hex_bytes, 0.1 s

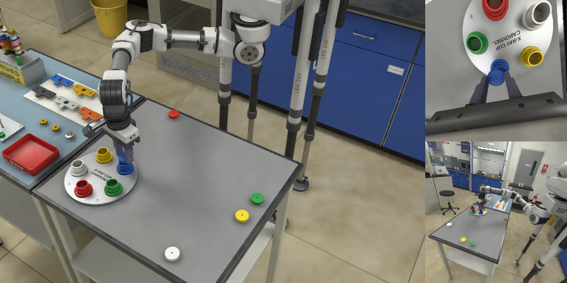R -255 895 891, 0 100 -1, -73 0 68, 35. Base. Camera 972, 0 69 73, 100 0 0

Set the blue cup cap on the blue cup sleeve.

803813802800800800B59800800800
